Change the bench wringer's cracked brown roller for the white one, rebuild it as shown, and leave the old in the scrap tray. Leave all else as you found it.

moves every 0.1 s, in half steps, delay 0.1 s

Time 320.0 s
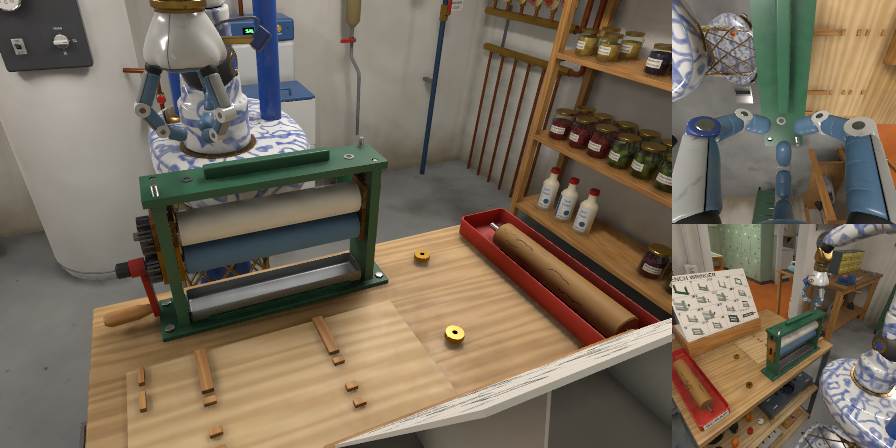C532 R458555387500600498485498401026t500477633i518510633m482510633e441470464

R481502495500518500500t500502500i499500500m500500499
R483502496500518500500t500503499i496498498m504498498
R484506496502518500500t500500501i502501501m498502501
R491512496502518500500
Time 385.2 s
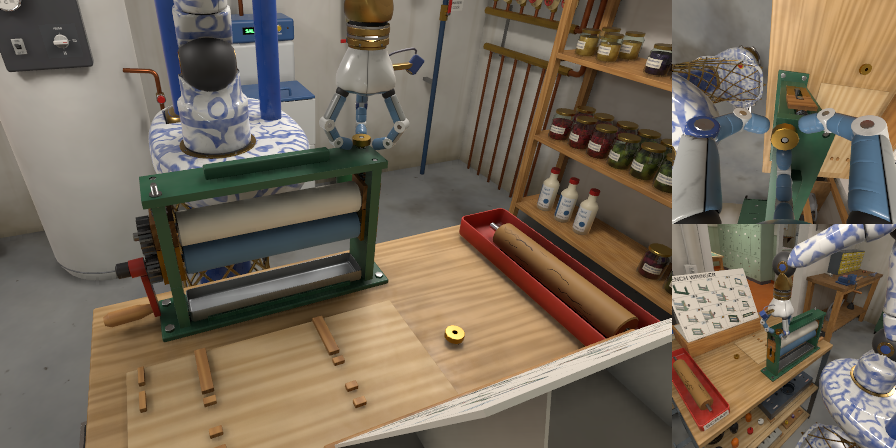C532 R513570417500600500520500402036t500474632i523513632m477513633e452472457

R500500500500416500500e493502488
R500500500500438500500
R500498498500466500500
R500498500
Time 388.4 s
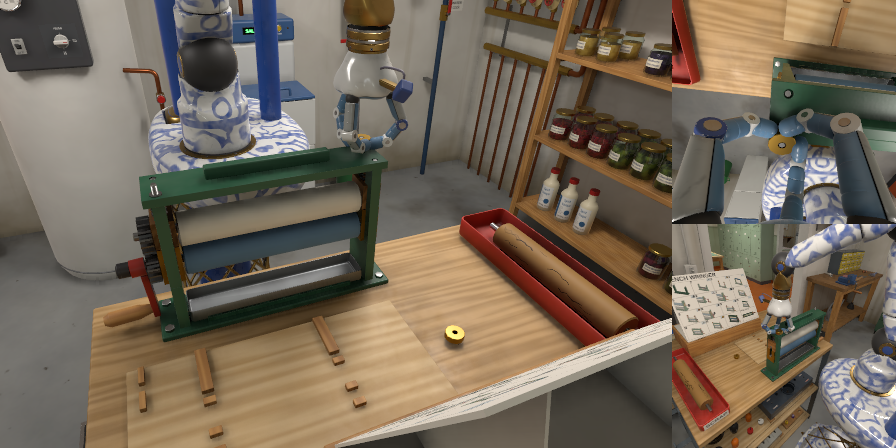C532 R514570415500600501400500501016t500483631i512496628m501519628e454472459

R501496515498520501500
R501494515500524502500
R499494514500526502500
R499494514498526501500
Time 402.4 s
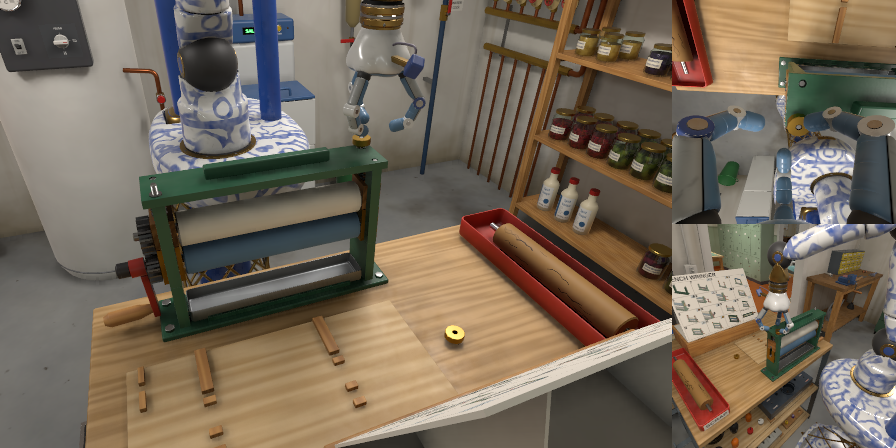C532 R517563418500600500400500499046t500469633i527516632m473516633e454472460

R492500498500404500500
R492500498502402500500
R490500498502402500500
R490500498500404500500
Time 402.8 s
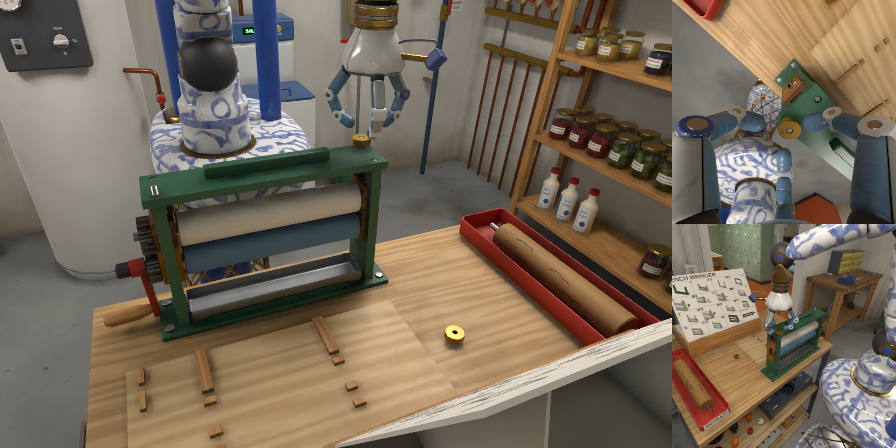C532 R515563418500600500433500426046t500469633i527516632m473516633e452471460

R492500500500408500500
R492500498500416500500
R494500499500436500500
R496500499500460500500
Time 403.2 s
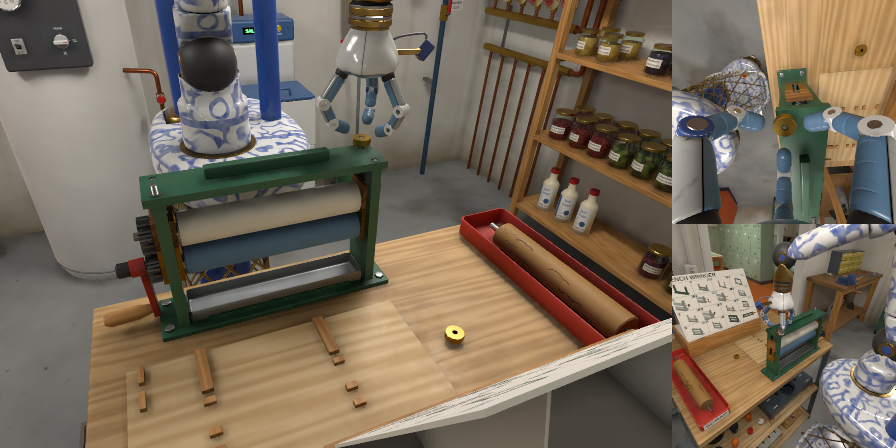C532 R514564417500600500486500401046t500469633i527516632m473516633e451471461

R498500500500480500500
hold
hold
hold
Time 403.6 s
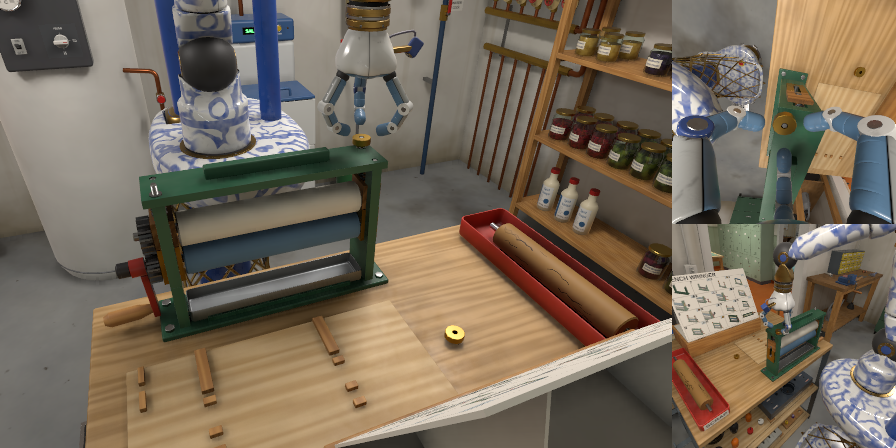C532 R513564417500600500505500400046t500469633i527516632m473516633e451471461

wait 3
R500512500t500503500i496497500m504497500
R500524498
R500528498t500503500i496497500m504497500
R500522500t500505500i496498500m505498500
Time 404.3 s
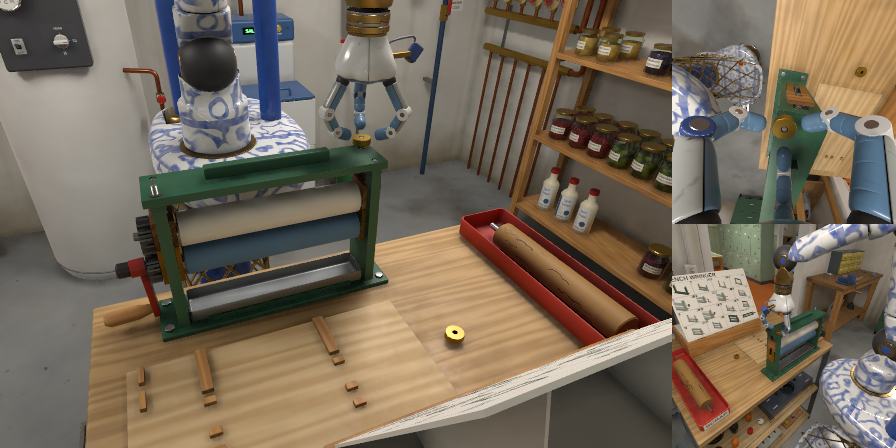C532 R513566417500600500505500400041t500471633i525514632m476514633e452471460

R500512502500500500500t500505500i496498500m505498500
Rt500504500i496498500m505498500
Rt500503500i496498500m504497500
Rt500503500i496498500m500499500
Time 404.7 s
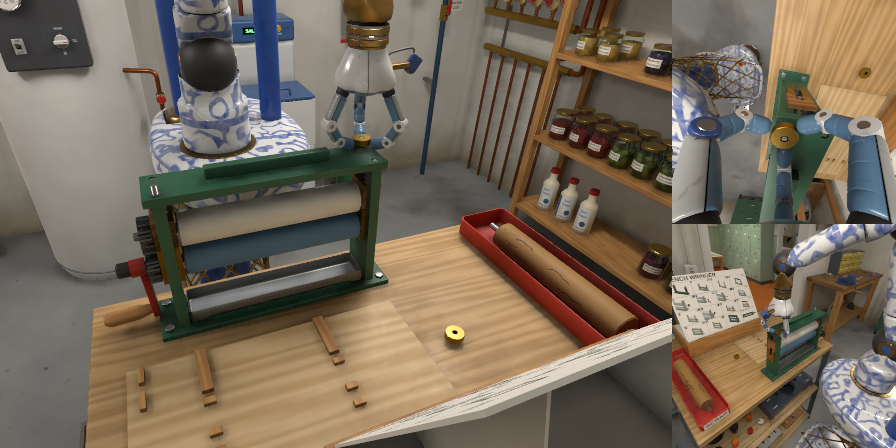C532 R513569417500600500505500400029t500477633i520511632m481511633e452472458

Rt500503500i500500501m499500499
R500500500t500499500i499500500m501499499
Rt500503497i493496495m509495495
Rt500509494i486492490m516491490
Rt500513492i482490487m519489487
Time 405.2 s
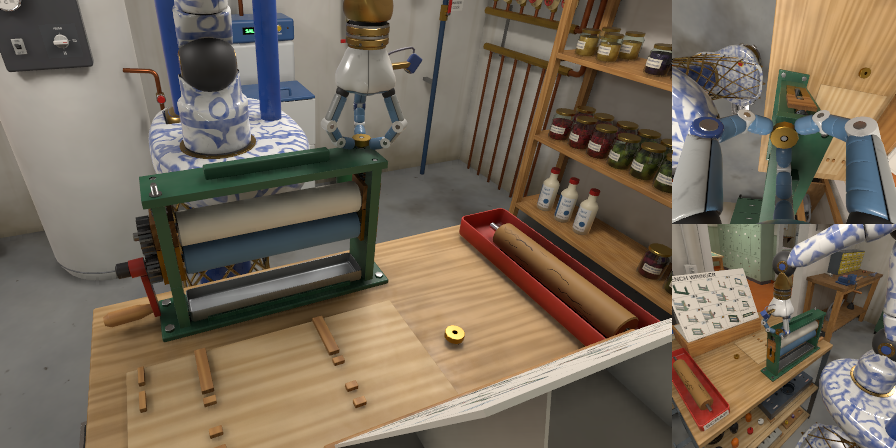C532 R513569417500600500505500400027t500478632i518511633m481511633e452472458

Rt500512493
Ri483491489m517490488
Rt500511494i483492489
R500498500500512500500t500513492i480490486m519488485
R500498500500534500500i480490485m520487484
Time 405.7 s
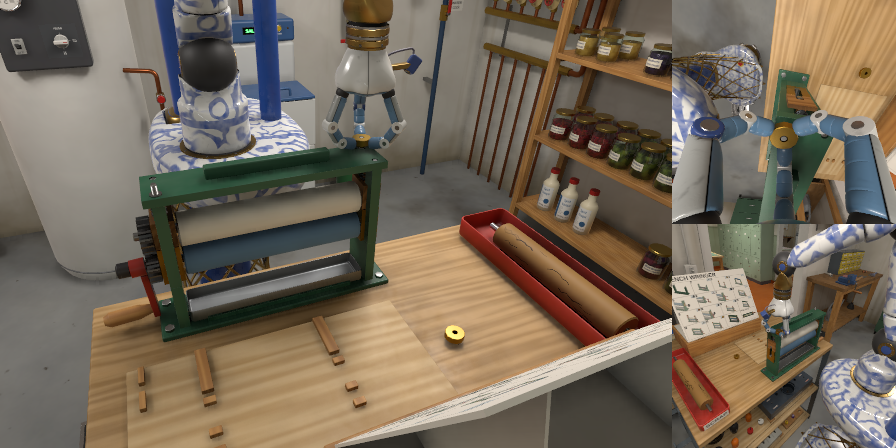C532 R513570417500600500504500400023t500480631i518509632m483510632e452472458

R500498500500548500500t500514491
R500498500500552500500
R500498500500542500500i479492485
R500496500500520500500m517485484
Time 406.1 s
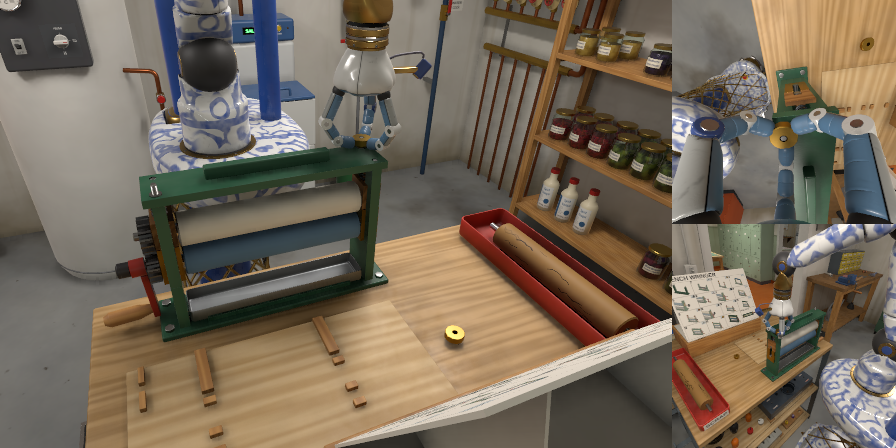C532 R513570417500600500471500404023t500480631i519506631m486512631e453472459

Ri477495486m516483485
hold
hold
Ri477496485m515482484
hold
R502496500i477497485
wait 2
Rt500507496i488496494m510491493
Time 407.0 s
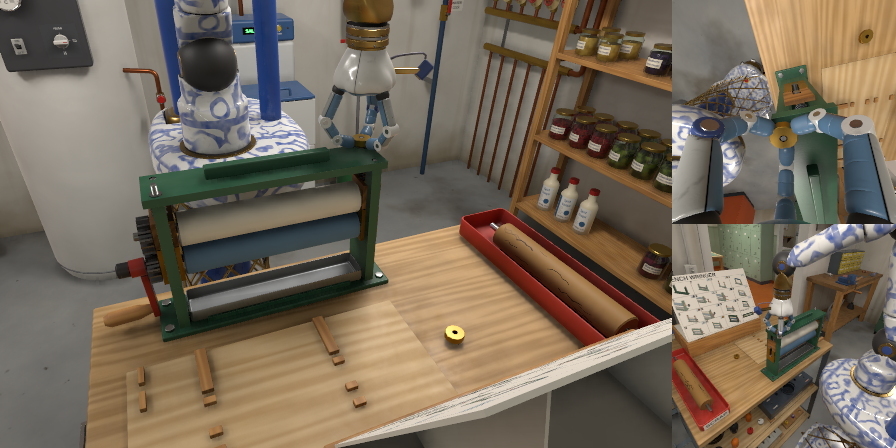C532 R513570417500600500467500406022t500480631i518507631m485512632e453472459

Rt500501500i500499500m501500500
Rt500499500i501500500m499500500
Rt500499499i501501499m499500499
Rt500498499i501501499m499499499
Rt500497499i502501499m498500499
Rt500491500i507506500m491502499
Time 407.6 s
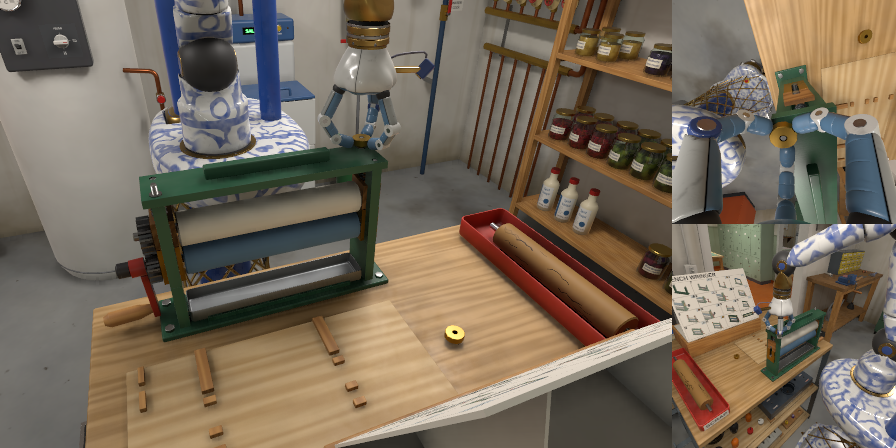C532 R513569417500600500466500406028t500477631i520507632m483514632e453472459

Rt500492501i507507501m488503500
Rt500495501i505506501m492502500
Rm497500501
hold
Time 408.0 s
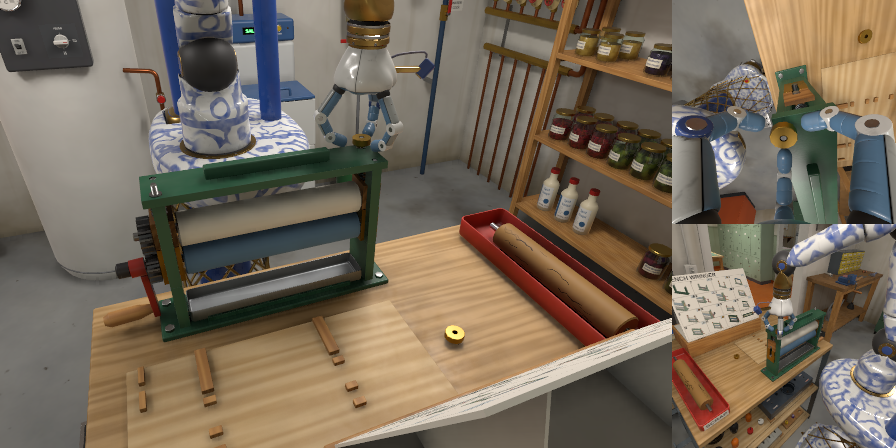C532 R513569417500600500466500406046t500469632i527514632m473516632e453472459

Ri500501500
R500486500
R500462500
R507448489500494500500
R522450470500480502500
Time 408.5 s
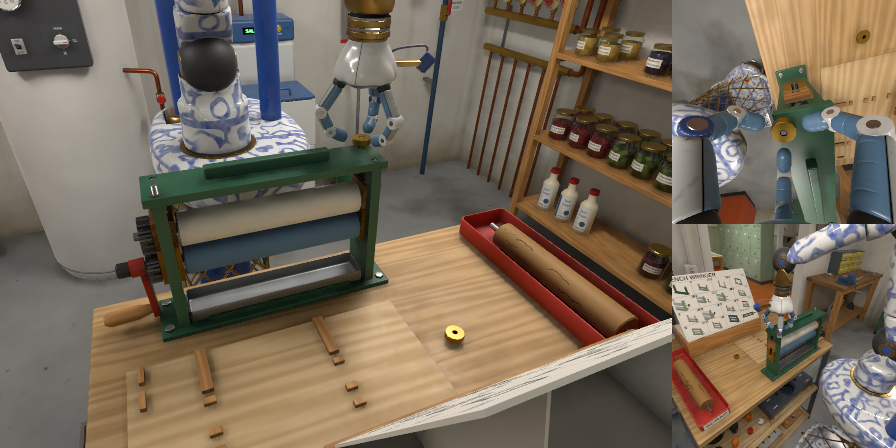C532 R514565417500600500466500406046t500469632i527515632m473516633e452471460

R542466447500468502500e520516443
R559486428500462500500e533530417
R563502419500460500500
R565514419500458500500
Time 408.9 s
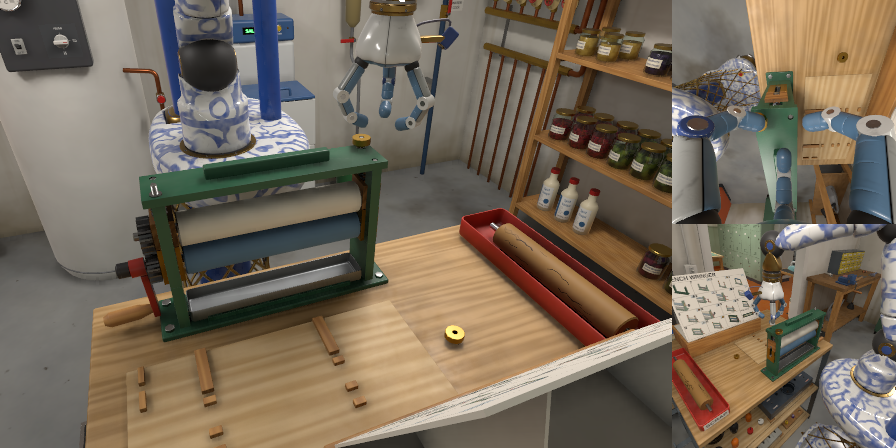C532 R522558407500600500486500401046t500469632i527515632m473516633e456475450

R562532425500458500500
R556554431498456500500
R547574442499456498500
R538586454499458498500
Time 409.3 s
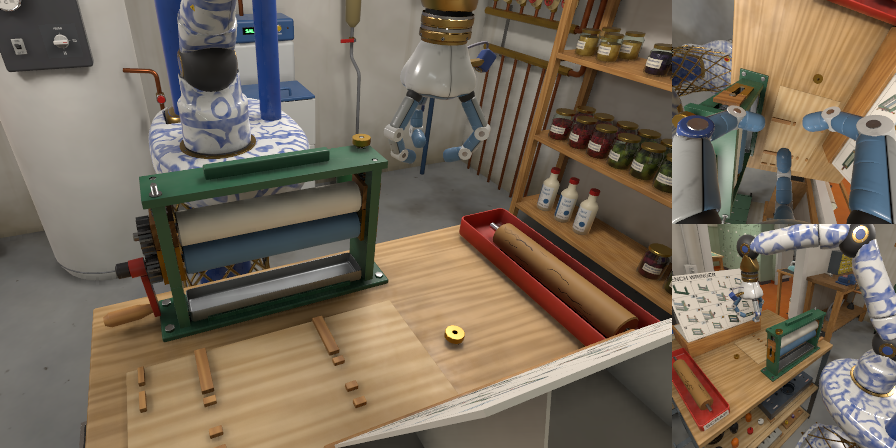C532 R536566389499600501522501402046t500469632i527515632m473516633e470491429

R532594463499460498500
R529598466498460500500
R526600469498460500500
R524602471499460498500e522566460
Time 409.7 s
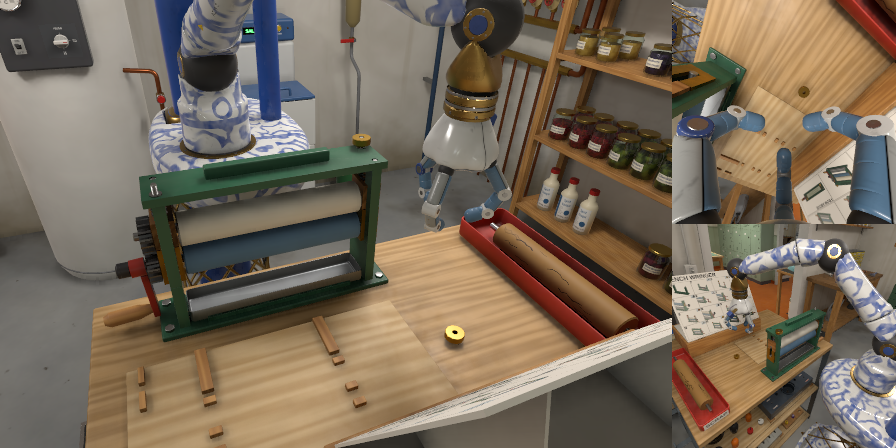C532 R542584381499600501547502412046t500469632i527515632m473515633e475500421

R521604474499462498500e520570462
R521604474499462498500
R520600478498462500500
R514594483498464500500
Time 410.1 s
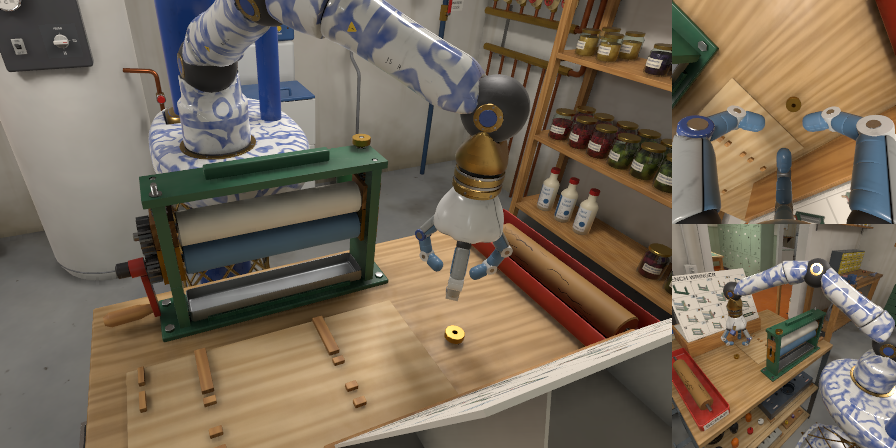C532 R548608375499600501573501431046t500469632i527515632m473515633e483520412

R509574490499474498500
R505546497
R502522499
R500508500
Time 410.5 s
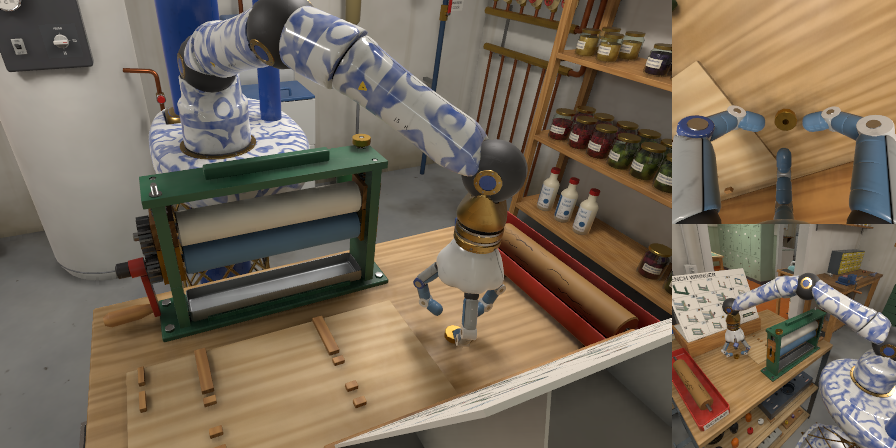C532 R550621373500600501582501443046t500469632i527515632m473516633e485527410

hold
hold
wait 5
R500500500
R500502500
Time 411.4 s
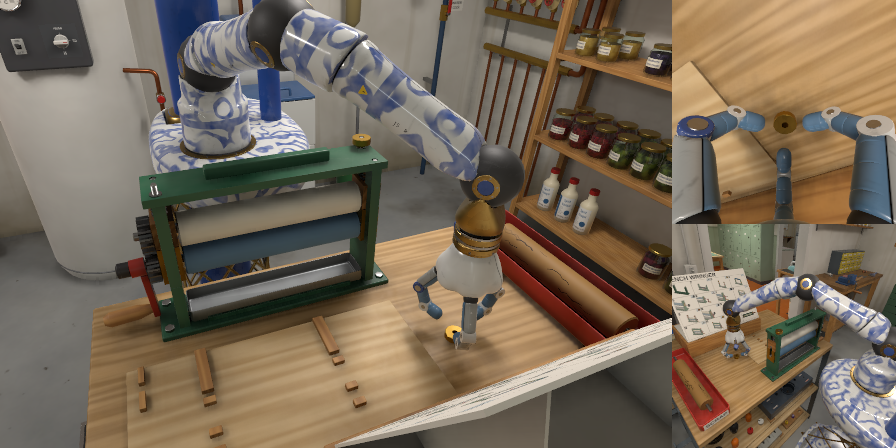C532 R550623373500600500582500443046t500469632i527515632m473516633e485527410

hold
hold
hold
R500514500t500503500i496498500m505497500
R502528499
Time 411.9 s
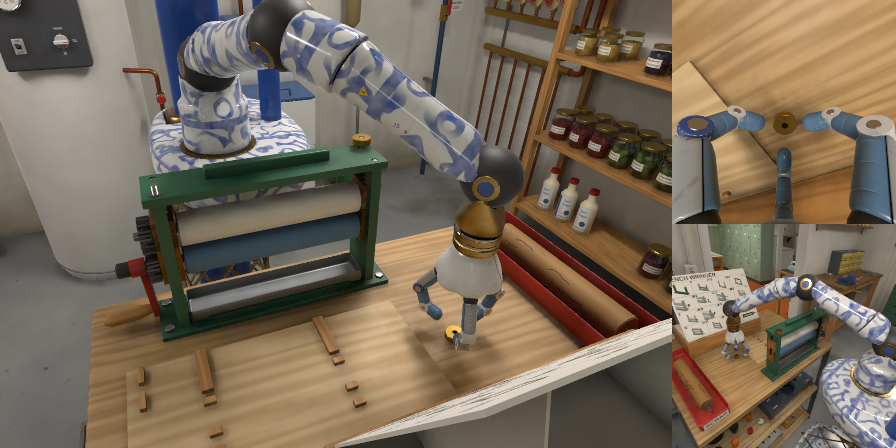C532 R550623373500600500582500443046t500469632i527515632m473516633e485528410

R502530499t500503500i496498500
R500524500t500505500i496498500m505497499
R498514500t500505500i496498500
Ri496498500m504497500
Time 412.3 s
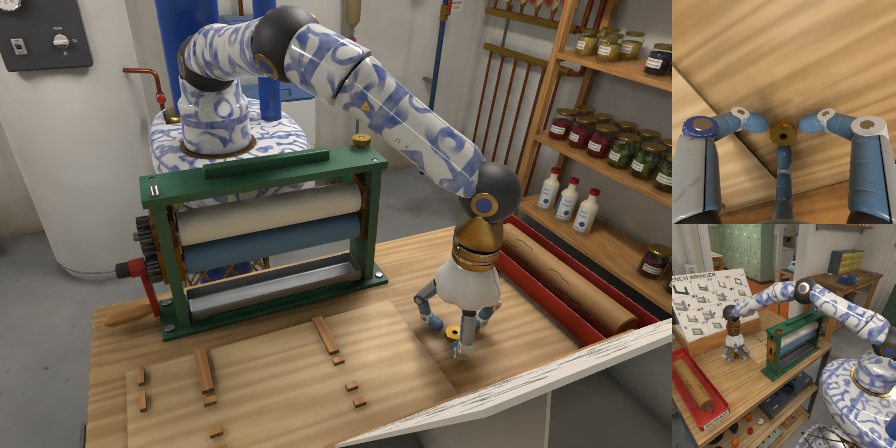C532 R550629373500600500582500443035t500473632i522513632m479512633e486531410

Rt500503500i496498500m504498500
Rt500503500i496498500m504498500
Rt500503500i500500501m500501500
Rt500501499i497498498m504498498
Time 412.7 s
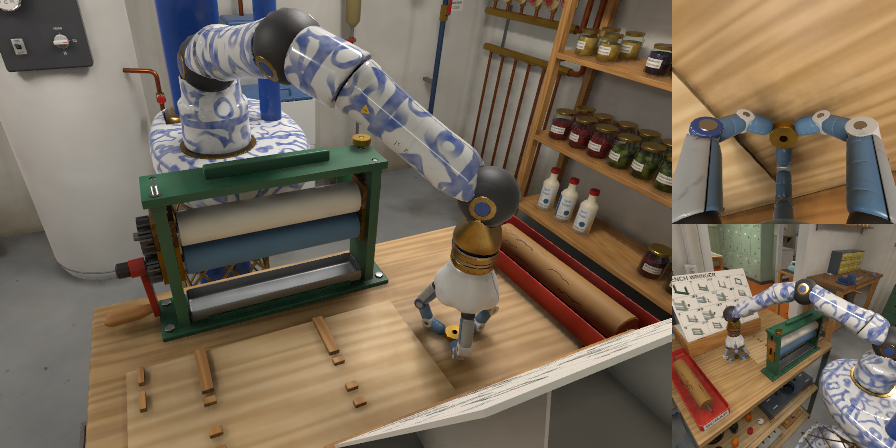C532 R550629372500600500582500442026t500478633i519511633m482510633e486532410

Rt500506496i490494493m511494493
Rt500510493i483491488m517490488
Rt500512493i483491488m516490488
Rt500511493
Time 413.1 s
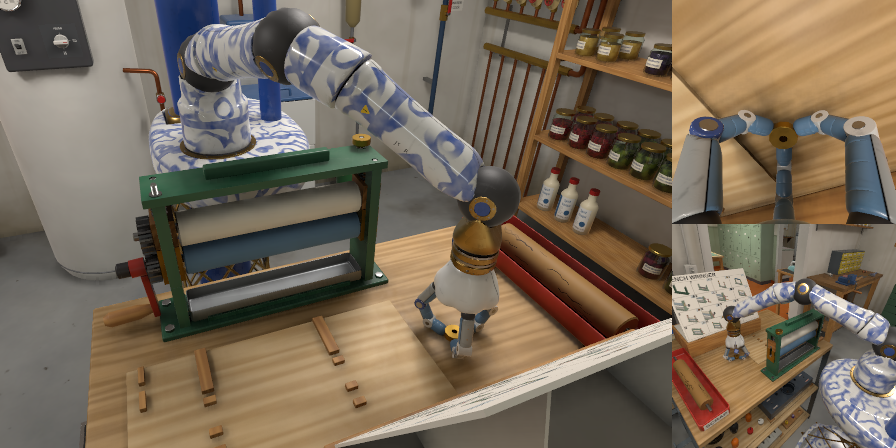C532 R550629372500600500582500442023t500479632i517509631m484509632e486532410

hold
hold
R500490500
R498476500500498502500
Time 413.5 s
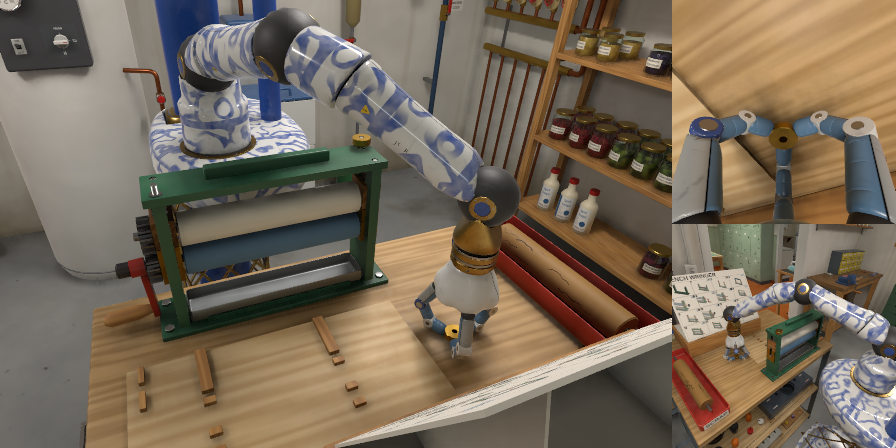C532 R550629372500600500582500442023t500479631i517509631m484509632e486532410

R489450501500486502500
R477426503500470500500
R461410501500460500500e450434496
R450406502502456500500
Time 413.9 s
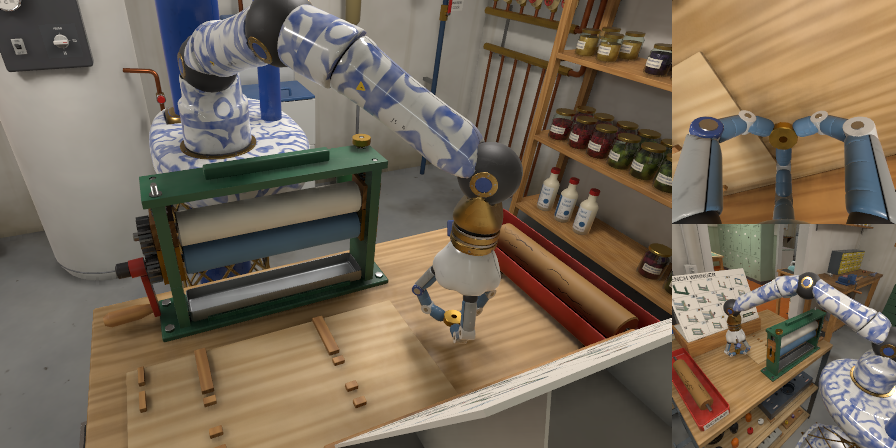C532 R548619373500600499588500452023t500479631i517509631m484509632e483524410

R446404503502454500500
R446404503502452500500
R444406503503452503500
R437410503503452503500
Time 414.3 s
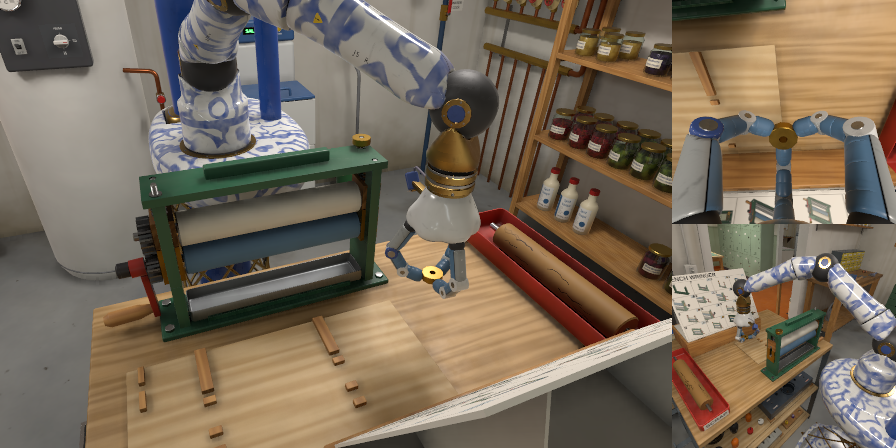C532 R535596373501600499599499489023t500479631i517509631m484509632e466506412

R431414504502452500500
R427416505502450500500e429456520
R421424503501450502500
R415430502503452503500
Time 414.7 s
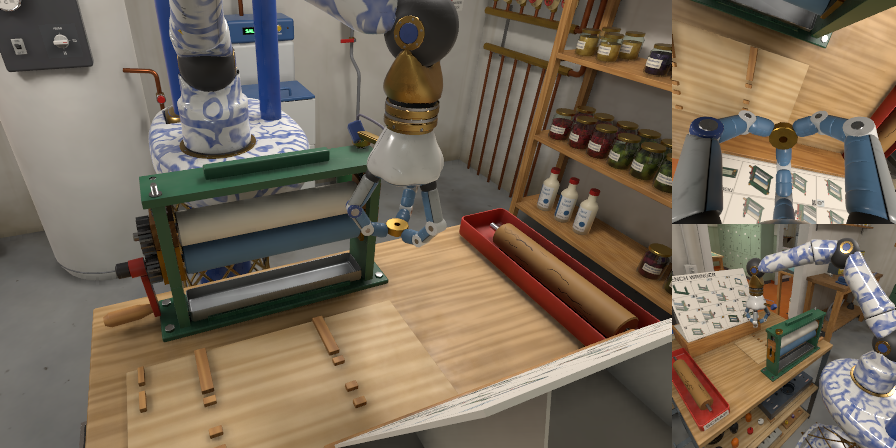C532 R522580373501600499598499521023t500479631i517509631m484509632e454497416

R412434505504452501500
R408438504502452500500
R402446505501452502500
R400456504503450503500e431476537
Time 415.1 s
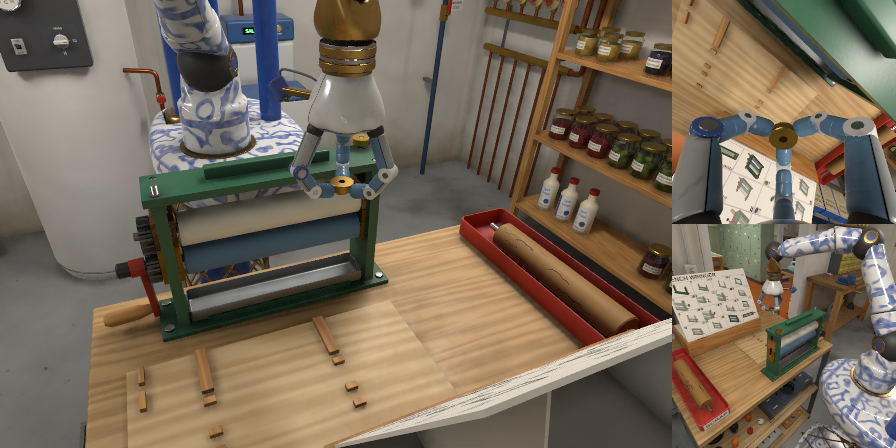C532 R500564374500600499581500558023t500479631i517509631m484509632e436486426

R396466503504450501500e430482534
R392474504502452500500e431486539
R391482506502452500500
R389488506502452500500
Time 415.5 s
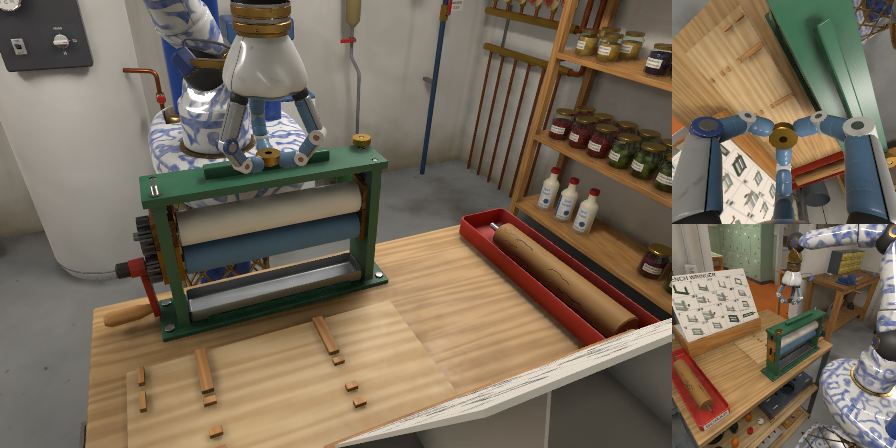C532 R481558374500600499558500581023t500479631i517509631m484509632e424483432

R390492504502452500500
R392494504501452502500
R408506504501454502500
R429520503502460500500
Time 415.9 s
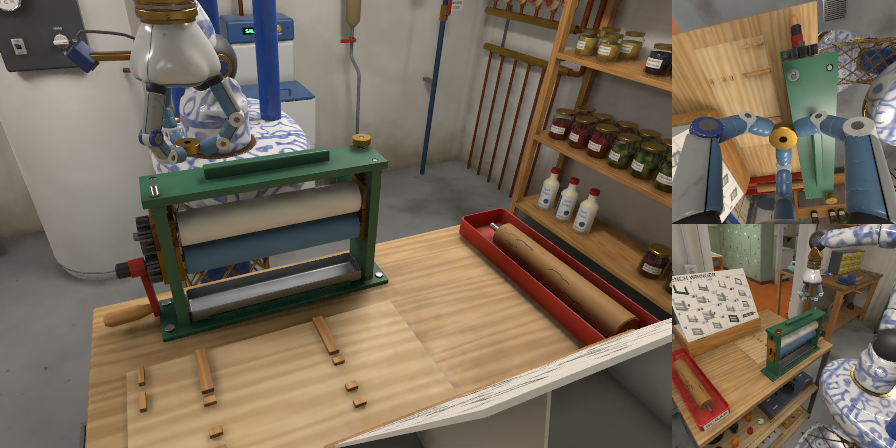C532 R454556375500600499521501598023t500479631i517509631m484509632e407483443

R461526501502478500500e465518500
R487522501
R500512500
hold
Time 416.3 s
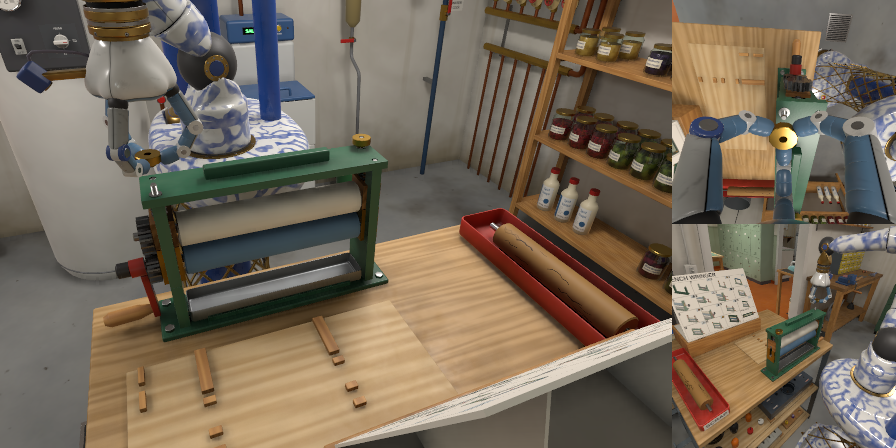C532 R447560375500600500507500600023t500479631i517509631m484509632e402486442

R500498500500500500500
hold
hold
R500500500
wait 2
R500502500
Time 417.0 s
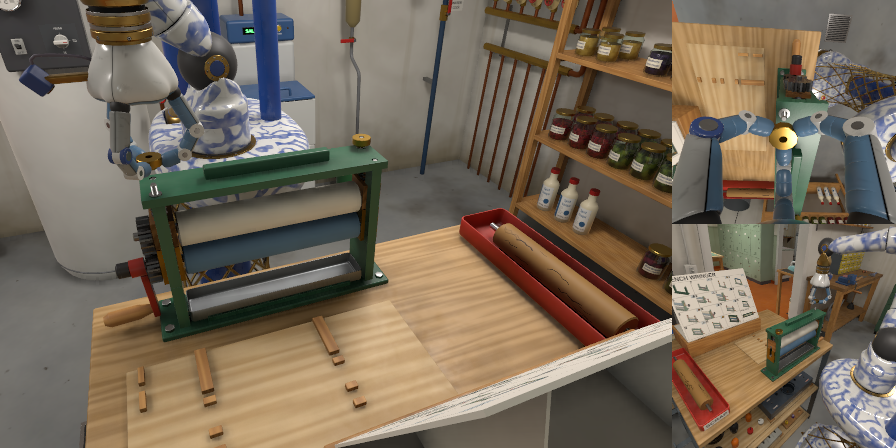C532 R447561375500600500507500600023t500479631i517509631m484509632e402486442

R498506500
R498512500
R498516500
R498518500498500500500
